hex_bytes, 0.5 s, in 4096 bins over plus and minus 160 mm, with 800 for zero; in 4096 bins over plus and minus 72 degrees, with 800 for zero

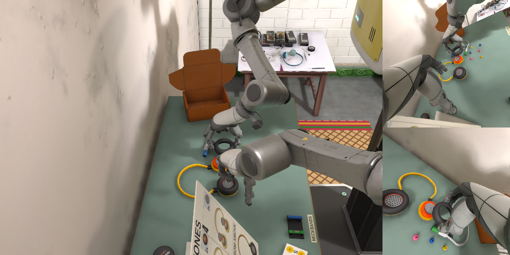R 55 823 829, 1 100 0, -98 1 20, 57, tips 12 12 134, 27 86 135, 7 86 135, -11 46 60. L 76 735 596, 0 100 0, 47 0 -88, 99, tips 9 7 134, 26 -108 135, 7 -109 135, -11 -43 71. Camera 887, -4 67 75, 100 6 0

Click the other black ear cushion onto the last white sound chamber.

8668418357FD7FD80C9658008008008008008008008008008008008008008008008008008000B7800800800800800800800800800800800800
